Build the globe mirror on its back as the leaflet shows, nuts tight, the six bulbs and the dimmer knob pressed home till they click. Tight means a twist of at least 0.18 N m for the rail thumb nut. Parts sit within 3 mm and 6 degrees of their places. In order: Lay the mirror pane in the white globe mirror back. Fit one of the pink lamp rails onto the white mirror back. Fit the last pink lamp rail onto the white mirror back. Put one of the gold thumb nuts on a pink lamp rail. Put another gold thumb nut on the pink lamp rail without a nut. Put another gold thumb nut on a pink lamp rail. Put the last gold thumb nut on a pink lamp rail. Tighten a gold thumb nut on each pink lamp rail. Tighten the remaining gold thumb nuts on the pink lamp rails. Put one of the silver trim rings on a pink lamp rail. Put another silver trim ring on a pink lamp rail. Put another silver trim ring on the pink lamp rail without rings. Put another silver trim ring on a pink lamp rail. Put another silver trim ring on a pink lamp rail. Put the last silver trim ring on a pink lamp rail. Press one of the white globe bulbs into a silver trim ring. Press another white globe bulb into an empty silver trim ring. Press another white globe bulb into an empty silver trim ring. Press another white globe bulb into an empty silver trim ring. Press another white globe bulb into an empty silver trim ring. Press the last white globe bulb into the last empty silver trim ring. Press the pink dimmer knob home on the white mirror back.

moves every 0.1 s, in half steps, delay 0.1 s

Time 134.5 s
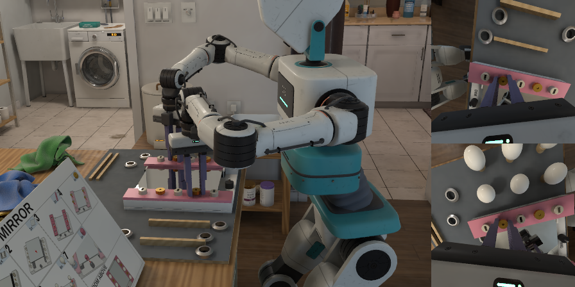C520 R463648615500600500581500442025e498570681 L482648554500600500401500485025e507586483

R502502501500612500500 L498502503500610500500
R502502501500610500500 L501502503500612500500e500498500
R502502501500610500500e504484498 L501502503502612501500
R502502501500610500500 L501502503503612499500
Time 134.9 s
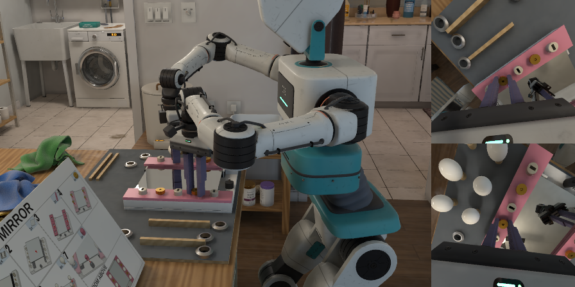C520 R463649615500600500511500401025e499568680 L482648554500600499423500563025e507586483

R502502501500610500500 L501502503501610498500
R502502501500612500500 L501502503500610500500
R503502499500612500500 L501502503502612501500
R503502499500610500500e502482492 L501502503500612500500e501498498
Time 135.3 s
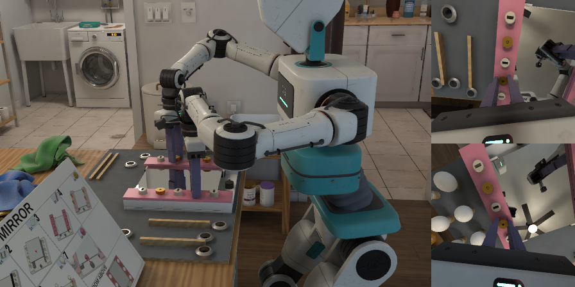C520 R463649616500600500433500426025e499565680 L482648554500600500496500600025e507587483

R503502499500610500500 L501502503500612500500
R501502498500604500510 L499502502500604500510
R501502498500566500507 L500502500500566500507
R501502498500526500500 L500502500500526500500
